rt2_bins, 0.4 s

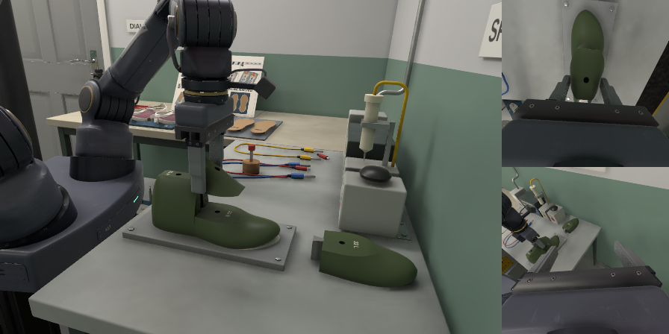R 341 -488 326, 77 35 -54, 40 -92 -3, 110. L 403 -169 107, 0 0 -100, -22 -98 -1, 58. Camera 498 -640 301, -5 94 -34, 100 7 3

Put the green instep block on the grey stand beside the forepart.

0 128 128 128 128 128 128 0 128 128 107 127 128 130 160
